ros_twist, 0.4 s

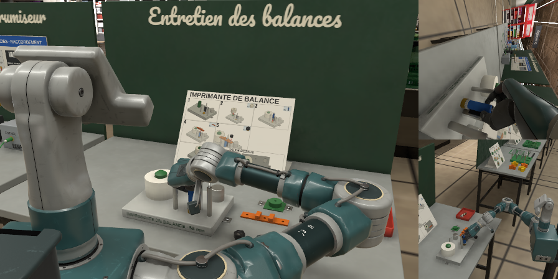R 591 -66 101, 69 -17 -70, 25 97 0, 7, tips 15 31 124, 16 61 125, 7 45 63, -10 43 56, -22 42 51. Base. Camera -319 -221 572, 94 11 -33, 11 -99 0

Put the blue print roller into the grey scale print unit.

twist: {linear: {x: 0.000, y: 0.000, z: 0.000}, angular: {x: 0.00, y: 0.00, z: 0.00}}
gripper: {position: 0.013}
thumb: {thumb_x: -0.004, thumb_y: -0.041, thumb_z: 0.009}
index: {index_x: -0.006, index_y: 0.040, index_z: 0.009}
middle: {middle_x: 0.000, middle_y: 0.000, middle_z: 0.000}
ring: {ring_x: 0.000, ring_y: 0.000, ring_z: 0.000}
little: {little_x: 0.000, little_y: 0.000, little_z: 0.000}
cmd_vel: {linear: {x: 0.000, y: 0.000}, angular: {z: 0.000}}
